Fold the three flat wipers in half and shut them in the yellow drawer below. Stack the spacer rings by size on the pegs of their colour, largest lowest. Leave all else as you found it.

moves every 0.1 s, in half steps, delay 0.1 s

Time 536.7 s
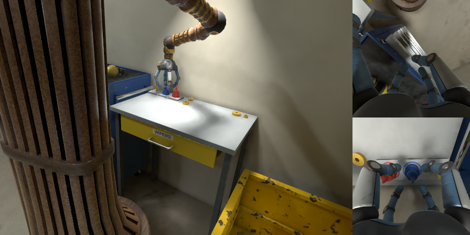C524 R493598609500600500478500598080t500450679i549500678m500549679r451500679e547494526 L362576563500600500457500410020t500514679i640500661m500474679r455500679e265491528

R515456489
R528456480
R547472469
R563490460e542490460
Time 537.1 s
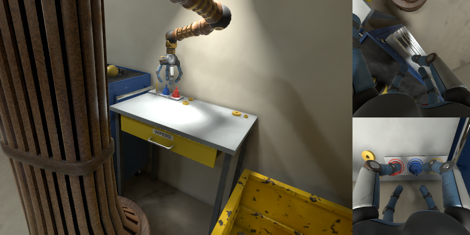C524 R497589607500600500478500598082t500449679i551500678m500551679r450500679e551489523 L362576563500600500457500410020t500514679i640500661m500474679r455500679e265491528

R572500457500500500500e544494455
R572500457e541496454
R570502457e538498453
R570502457e536496454
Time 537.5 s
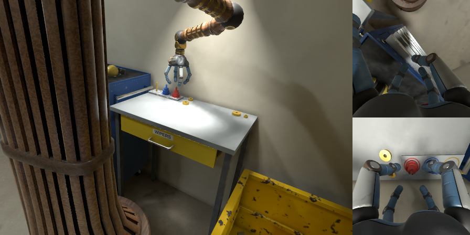C524 R513589598500600501478499598082t500449679i551500678m500551679r450500679e562487513 L362576563500600500457500410020t500514679i640500661m500474679r455500679e265490528

R569504455
R570504457
R570506457
R569510455e526498456
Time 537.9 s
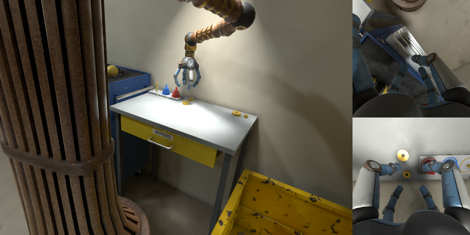C524 R528590589500600501478499598082t500449679i551500678m500551679r450500679e571486500 L362576563500600500457500410020t500514679i640500661m500474679r455500679e265491528

R567510456e524494457
R568508457e523496455
R570508457e520502454
R570508457e519500453
